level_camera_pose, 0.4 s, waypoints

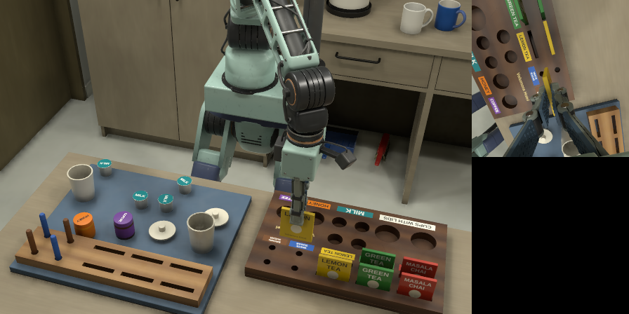R 121 803 857, 0 100 0, -30 0 -95, 6. Base. Camera 965, 0 61 79, 100 0 0
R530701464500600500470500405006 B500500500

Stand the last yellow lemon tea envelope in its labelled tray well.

R549709463501600500470500405007
